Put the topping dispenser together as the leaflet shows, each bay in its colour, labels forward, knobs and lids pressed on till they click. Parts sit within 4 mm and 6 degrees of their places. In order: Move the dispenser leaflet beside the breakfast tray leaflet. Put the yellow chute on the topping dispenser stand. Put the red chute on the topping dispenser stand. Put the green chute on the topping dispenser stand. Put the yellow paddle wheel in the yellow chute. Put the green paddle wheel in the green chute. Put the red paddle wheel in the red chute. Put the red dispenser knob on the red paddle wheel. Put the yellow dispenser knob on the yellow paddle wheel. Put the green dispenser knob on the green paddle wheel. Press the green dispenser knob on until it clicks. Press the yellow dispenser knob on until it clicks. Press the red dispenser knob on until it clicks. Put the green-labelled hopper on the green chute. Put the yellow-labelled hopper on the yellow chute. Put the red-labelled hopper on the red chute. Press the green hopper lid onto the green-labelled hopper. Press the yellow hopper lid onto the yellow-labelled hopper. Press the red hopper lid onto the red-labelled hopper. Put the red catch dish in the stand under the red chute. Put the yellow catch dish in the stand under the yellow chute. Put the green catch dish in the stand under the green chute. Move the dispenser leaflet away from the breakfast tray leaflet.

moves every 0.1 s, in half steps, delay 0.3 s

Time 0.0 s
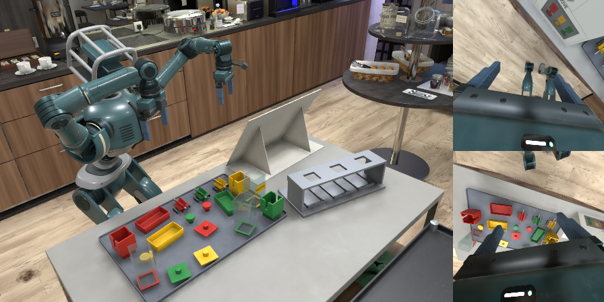C530 R432639527499600500535501594110e368602493 L491648617501600500464500407110e452607679

hold
R500496500 L500496500
R500488500e500488500 L500488500e500488500
R500476500e500474500 L500476500e500474500
R500464500e500462500 L500464500e500462500
R500456500e500458500 L500456500e500458500
R500444500e502454502 L500444500e500454498
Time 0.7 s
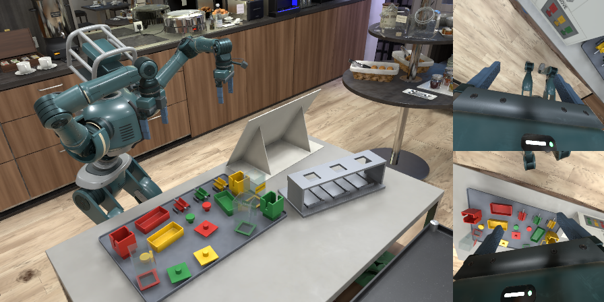C530 R432637527499600500535501594110e368601493 L491646617501600500464500407110e452607679

R500446500e502454502 L500446500e500454498
R500452500e500454502 L500452500e500454498
R500458500e500456500 L500458500e500456500
R500458500e500456500 L500458500e500456500
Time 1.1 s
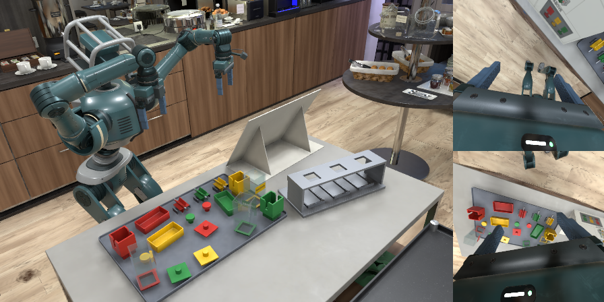C530 R432627527499600500535501594110e368592494 L491636617501600500465500407110e451598679

R500458500e500456500 L500456500e500456500
R500460500e500458500 L500460500e500458500
R500458500e500458500 L500458500e500458500
R500458500e500458500 L500458500e500458500
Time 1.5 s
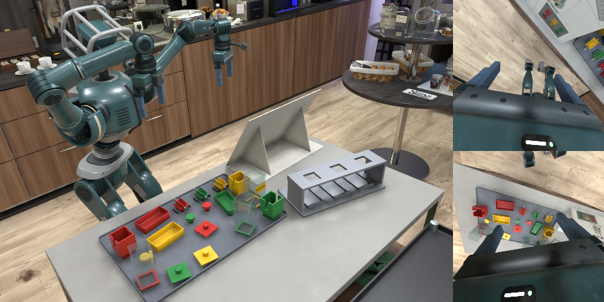C530 R432618527499600500535501594110e368583494 L491627617501600500464500407110e451589679

R500456500e500458500 L500456500e500458500
R500458500e500458500 L500460500e500458500
R500460500e500458500 L500460500e500458500
R500460500e500458500 L500460500e500458500
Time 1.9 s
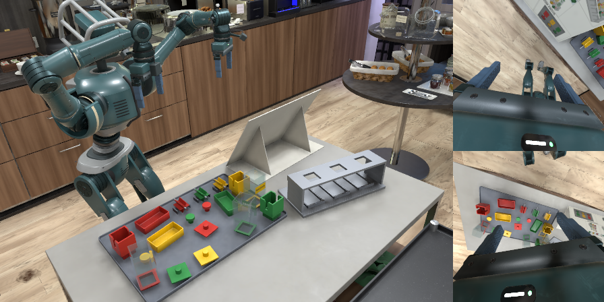C530 R432609527499600500535501594110e368574494 L491618617501600500464500407110e451580679

R500460500e500458500 L500460500e500458500
R500460500e500458498 L500460500e500458502
R500466500e500458496 L500466500e502460502
R500476500e500468496 L500476500e502468504
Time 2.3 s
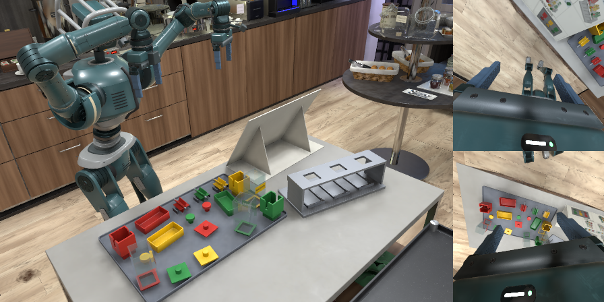C530 R432600527499600500535501594110e368565494 L491609617501600500464500407110e451571679

Re500484498
hold
hold
hold
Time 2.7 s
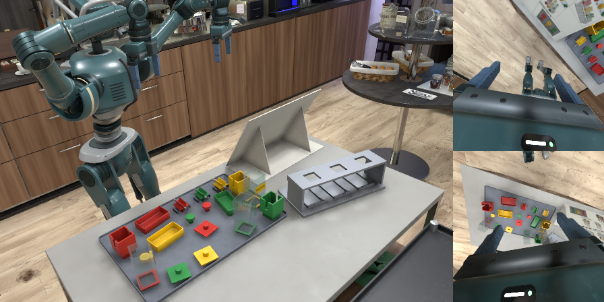C530 R432594527499600500535501594110e368557493 L491603617501600500464500407110e452563679

hold
hold
R500498500 L500498500 B505503508
B515510524
B527518543
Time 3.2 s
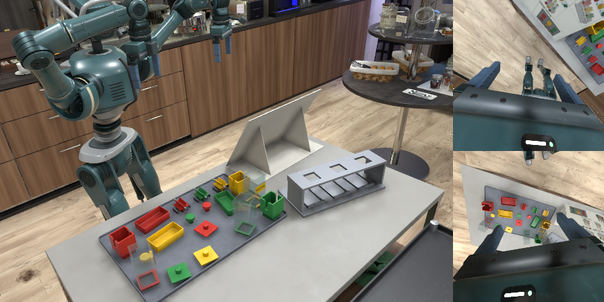C530 R432594527499600500535501594110e368557493 L491603617501600500464500407110e452562679

B535524556
B537526560
B533523554
B524516540
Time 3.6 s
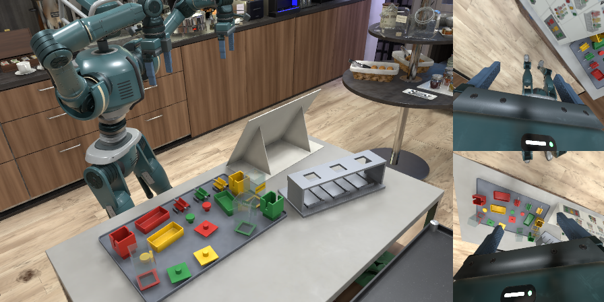C530 R446594535500600500527500596110e381557495 L498603629501600500472500404110e453562686

B512508521
B508504513
B515506523
B528511541
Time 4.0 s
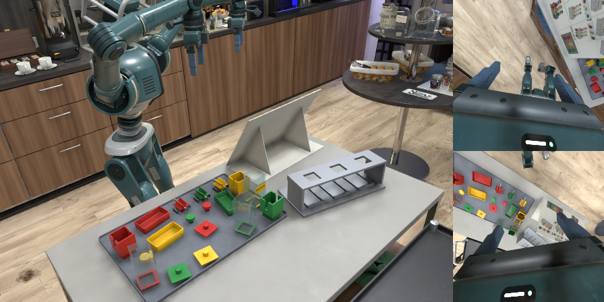C530 R471594552499600499513501599110e414557503 L509603652500600499486500401110e456562703

B537516555
B541518560
B536516554
B526511538
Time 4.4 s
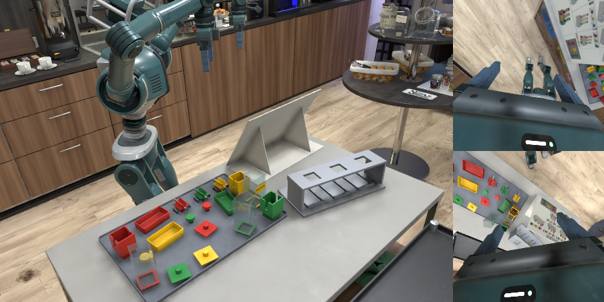C530 R483594560500600500505500600110e428557507 L512602663501600500494500400110e456562710

B512505518
hold
hold
hold
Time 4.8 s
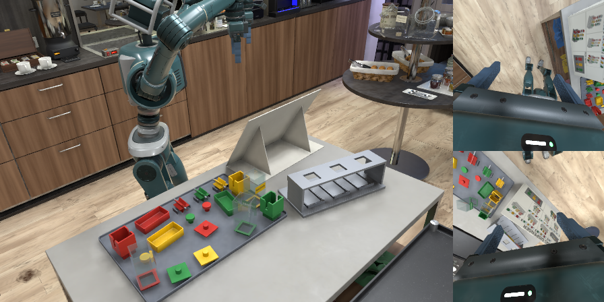C530 R504594579499600499491501600110e459557520 L519603686501600500508500400110e456562724

hold
hold
hold
hold
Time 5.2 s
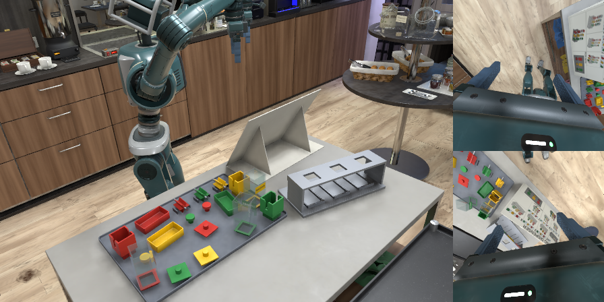C530 R503594578500600499491501600110e460557520 L518603685501600500508500400110e456562724

hold
hold
R512508499496516500497 L492500503
R524518495494532501491 L483500506
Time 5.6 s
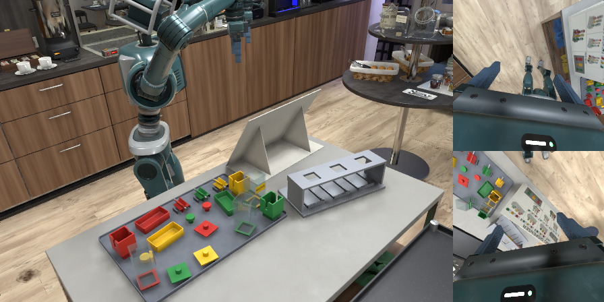C530 R504594578500600499491501600110e460557520 L518603685501600500508500400110e456562724

R537530493490552501500 L471500510
R549538490486566502493e521486536 L460500515
R555544489482576504500e537496540 L446498519
R555546491485582506493e547508540 L436500522
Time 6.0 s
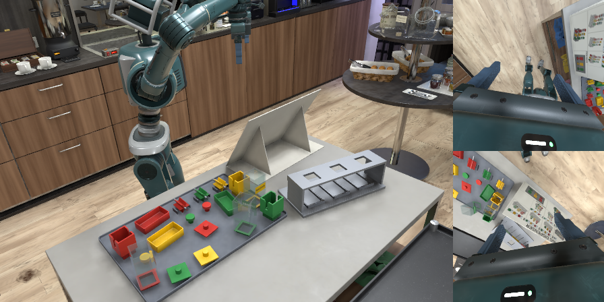C530 R507596578499600497506503600101e461556522 L516603686501600500508500400110e455563725

R555548491485582510500e550512544 L430500523
R557546491487582512493e548512548 L428500523
R556546493489582511500e554524542 L427498525
R556546493492584513493e559540533 L427500525
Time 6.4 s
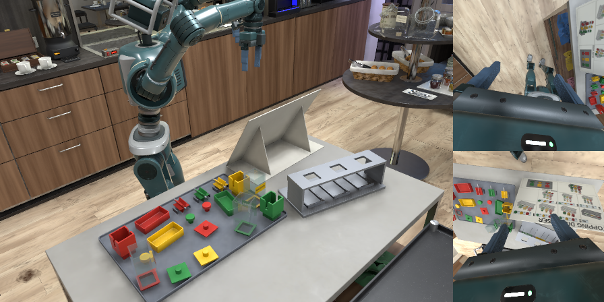C530 R518606576490599488558516580087e468556529 L505603690501600500508500400110e447564732

R554548495494584515500e560552527 L430500523e460538537
R556546497496582517493e559560521 L438500522e468542532
R556546499498582516500 L448498519
R558546499500582516494e548568516 L458498515
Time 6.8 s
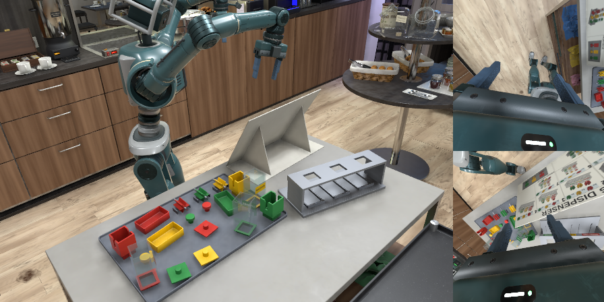C530 R530615575474596491590528533073e480561538 L489603695501600500508500400110e435569741

R557546501504582516500 L471500510
R559546501506580515495 L484500504
R555540501505574511500 L494500501
R547536502507564509497e522554499
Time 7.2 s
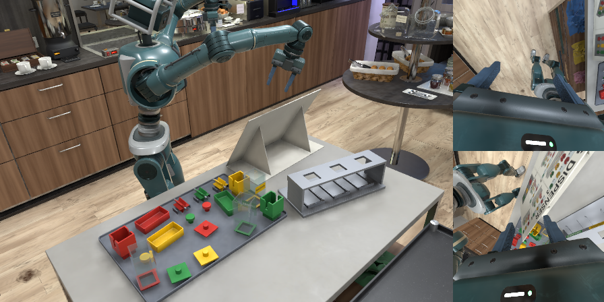C530 R542624575462592509589539478060e491574543 L479603698501600500508500400110e429576746

R533534506507548505500
R521538507504534503500
R509528509502518502500 L500498500
R501518508
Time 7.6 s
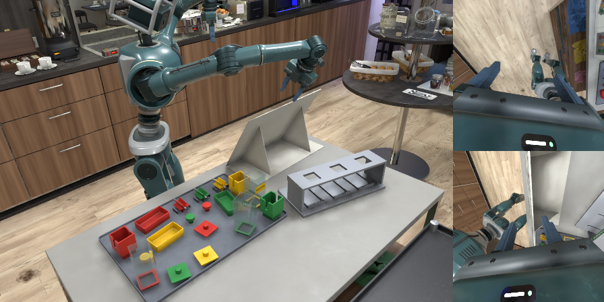C530 R552633576464587533564548441052e497587545 L478603699501600500508500400110e428577747

R497510506
R496508502500500500500
R498504500
hold
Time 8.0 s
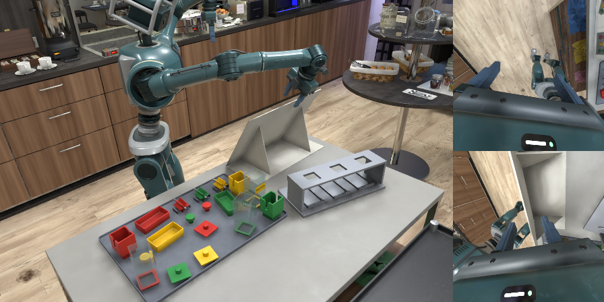C530 R554638578467586538556550434052e498590543 L478603698501600500508500400110e428577747

hold
R493518507
R486534514
R480546517
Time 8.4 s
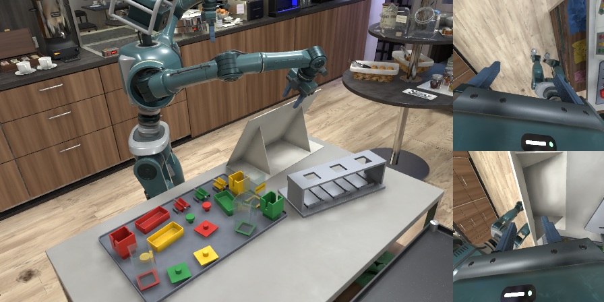C530 R553639578467586538556550434052e498590542 L478603698501600500508500400110e428577747

R482546518
R484544518e498518480
R486536518502500500500
R491526511
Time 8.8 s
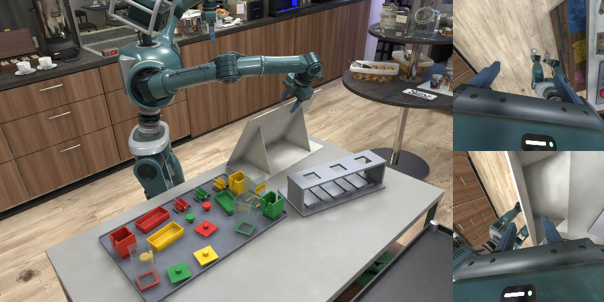C530 R550646580467586538556550434052e497591539 L478603698501600500508500400110e428577747

R497514506
hold
hold
R500500500500500500460
